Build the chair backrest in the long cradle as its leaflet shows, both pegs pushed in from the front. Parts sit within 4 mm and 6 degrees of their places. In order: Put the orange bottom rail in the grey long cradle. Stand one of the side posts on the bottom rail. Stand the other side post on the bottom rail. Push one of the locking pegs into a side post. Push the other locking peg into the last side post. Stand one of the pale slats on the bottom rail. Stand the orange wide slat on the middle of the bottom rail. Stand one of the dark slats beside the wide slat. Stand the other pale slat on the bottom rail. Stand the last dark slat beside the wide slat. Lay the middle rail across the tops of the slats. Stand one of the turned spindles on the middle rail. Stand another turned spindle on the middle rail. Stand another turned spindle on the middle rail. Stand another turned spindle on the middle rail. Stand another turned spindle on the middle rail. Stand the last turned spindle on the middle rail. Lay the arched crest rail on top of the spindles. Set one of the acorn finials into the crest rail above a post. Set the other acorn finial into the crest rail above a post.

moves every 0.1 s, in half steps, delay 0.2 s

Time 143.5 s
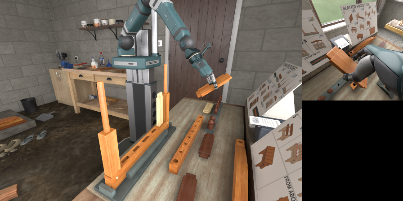C520 R576544426554582518498523403033t515513625i516578625m506545563e502435492

B527500501
R497500496 B541500501
B552500501
B559500502
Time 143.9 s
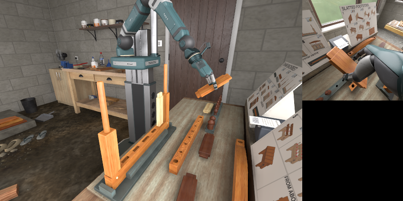C520 R573544420554582518498523403033t515513625i516578625m506545563e497435483

B562500502
B561500502
B557500502
B549500502
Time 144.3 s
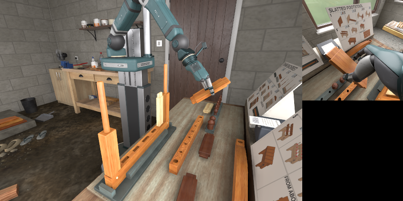C520 R560544399554582519498523403033t515513625i516578625m506545563e484435461

B538500502
B524500501
B510500501
hold
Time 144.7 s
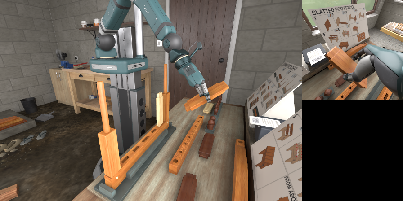C520 R551544383554582519499523403033t515513625i516578625m506545563e476435447

hold
hold
hold
hold
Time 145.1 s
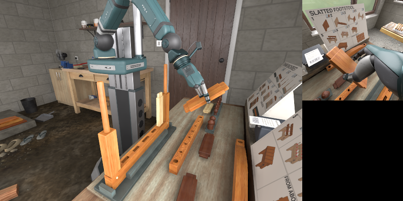C520 R551544383554582519499523403033t515513625i516578625m506545563e475435447

hold
R472504498495508489500
R438510496489520476500
R404516495483530463500
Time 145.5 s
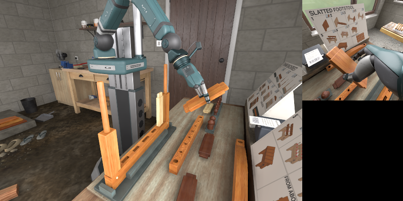C520 R551544382554582518499523403033t515513625i516578625m506545563e475434447

R381522497478536455500
R369528497474538448500
R366528495473538446500
R366528493471536446500
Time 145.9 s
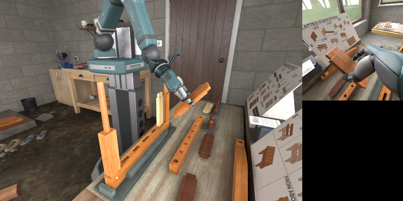C520 R530547380577564494482512403033t515513625i516578625m506545563e469434441

R370530493471534448500
R382534493472530452500
R400540493475524460500
R434544495481516473500
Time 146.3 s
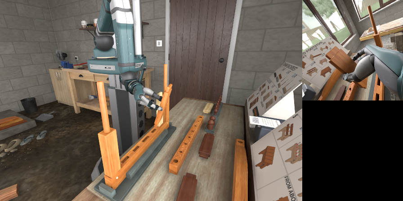C520 R504551378589527463460504408033t515513625i516578625m506545563e466454425

R468542498490508487500
R488526498
R496510499500502498500
hold
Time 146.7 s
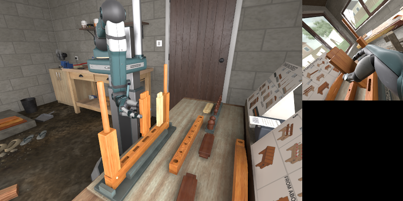C520 R492559377588508453452501412033t515513625i516578625m506545563e464470418

hold
R500508498498500500500
R500516498
R500520498
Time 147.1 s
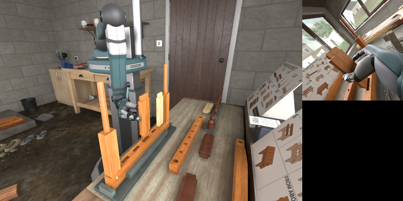C520 R492560377588507452452502412033t515513625i516578625m506545563e464471418

R500518500
R500512502
R500504500
hold
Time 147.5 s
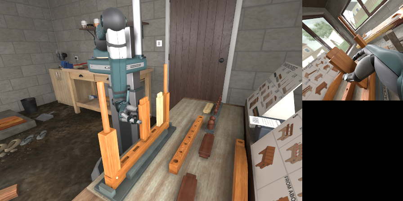C520 R492564377588507452452501412033t515513625i516578625m506545563e464475417

hold
R500512500500500502500
R500524500498500502500t502520497i501482497
R500520502t500507499i500494499
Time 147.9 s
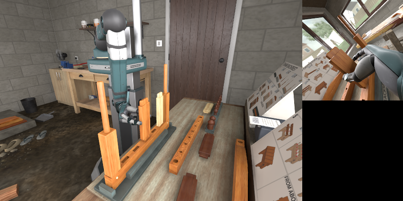C520 R492565376588507452452501412033t515513625i516578625m506545563e464476417

Rt500499500i500501500
Rt499497500i500503500
Rt499495500i500504500
Rt499492500i500509500m500499505
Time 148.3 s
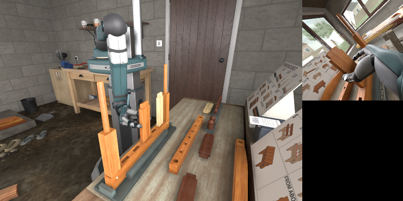C520 R492567377588507452452500412037t516511625i515580625m506545563e464479417

Rt500495500m500498507
Ri500505500m500498508
Rt500501500i500501500m500500506
Rt500501500m500501504
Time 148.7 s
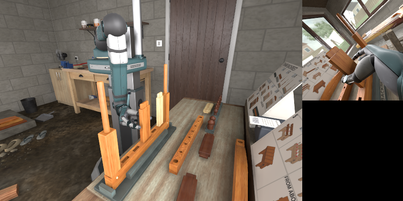C520 R492567377588507452452500412046t515505625i515588625m506543569e464479417

Rm500501503
hold
hold
R476486513500504500500
R456466527502506502500t500505500i500494500
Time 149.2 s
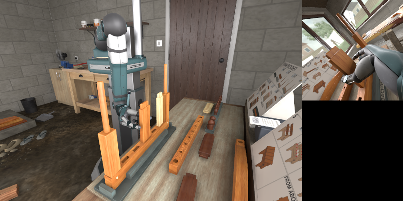C520 R492567377588507452452500412045t515506625i515588625m506544574e464479417

R464426530508504517500t500511500i500488500
R486390526516498532500i500488500
R513378522523490543500t500510500i500495500
R534384515524482550500t500502500i500496500
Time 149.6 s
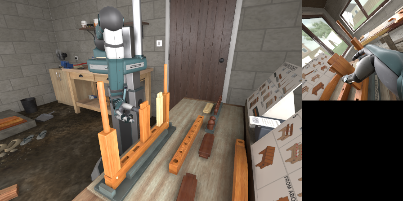C520 R486557381585516450450499413035t515512625i515580625m506544574e460459420

R566408505523472555500t500502500
R598436495521462559500t500499500i500498500
R617466485519456559500t500507499i500492499m500500499
R619490481515456552500t500502500i500498500m501500500
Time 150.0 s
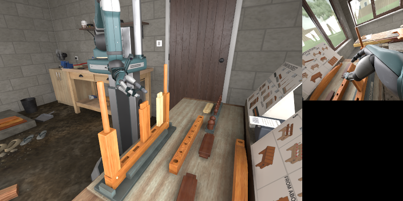C520 R495537384578554469464498407027t515517625i515575625m506544574e455423446

R601502483509464539500i500501500m500500501
R574506488507472527500m500500501
R543504494504484517500i500502500
hold
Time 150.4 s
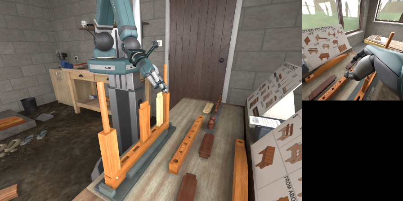C520 R516535381560580494493498400023t515520624i515573625m507543574e459421451

R502502500
hold
hold
hold
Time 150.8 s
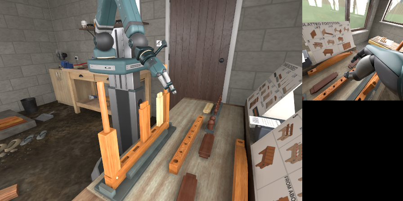C520 R520536381556583498498499400024t515520625i515574625m506543575e460422451

B498500500
B488500500
B474500500
B465500500
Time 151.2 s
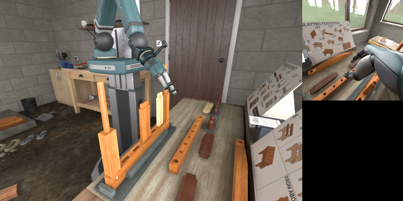C520 R520536381556583498498500400024t515520625i515574625m506543575e461422453

B467500500
B481500500
hold
hold
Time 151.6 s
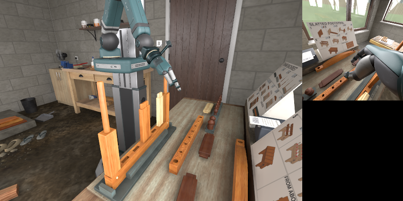C520 R527536394556583498498499400024t515520625i515574625m506543575e467422463

hold
hold
hold
hold
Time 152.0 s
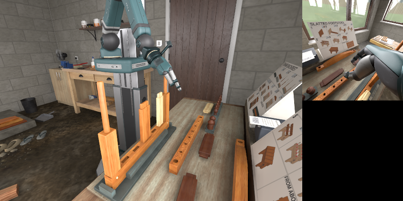C520 R527536393556583498498499400024t515520625i515574625m506543575e467422463

hold
hold
hold
hold
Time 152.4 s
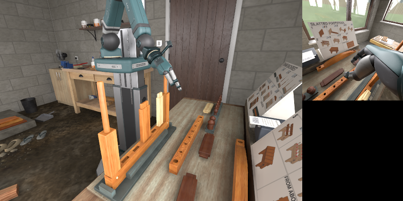C520 R527536393556583498498499400024t515520625i515574625m506543575e467422463

R527508493504488513500
R558518487507474527500
R588542487503458539500
R604566493496442546500
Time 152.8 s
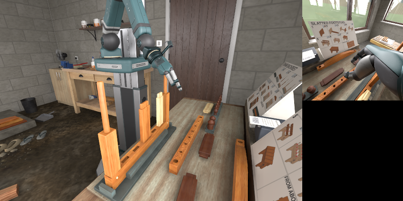C520 R530537392551586503503501400024t515520625i515574625m506543575e470424461

R604588508486432543500
R596602523479430538500
R586610533472428531500
R580612537468428526500
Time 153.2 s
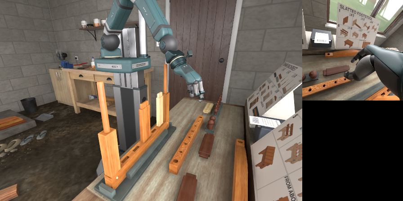C520 R550553392518598512544503410024t515520625i515574625m506543575e485441455

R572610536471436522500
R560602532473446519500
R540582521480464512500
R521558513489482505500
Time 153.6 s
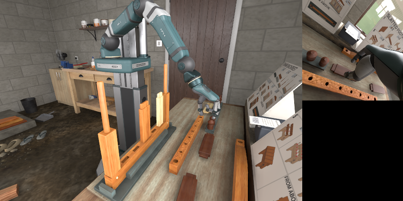C520 R565576398496600495581501441024t515520625i515574625m506543575e498460454

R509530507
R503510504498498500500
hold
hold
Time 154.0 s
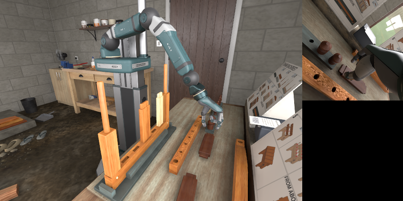C520 R569587400493599488588500452024t515520625i515574625m506543575e501467454

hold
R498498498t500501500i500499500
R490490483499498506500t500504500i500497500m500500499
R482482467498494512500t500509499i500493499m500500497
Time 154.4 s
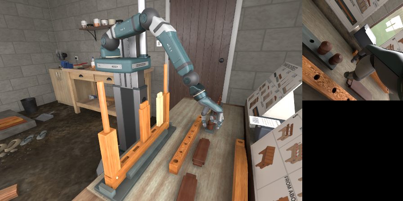C520 R569587400493599488588500452024t515520625i515574625m506543575e500467454

R476474454496490516500t500504500i500498500m500500499
R474472450496486518500t500498500i500501500m500500501
R477476457498488516500
R482484467500492512500
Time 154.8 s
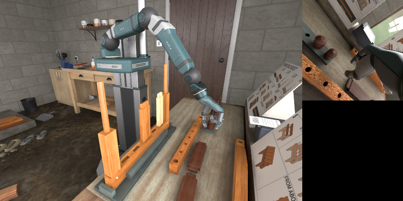C520 R565583393485598485590507457016t515526624i515570625m506543573e498466451

R490490483
R497496494
hold
R498500500
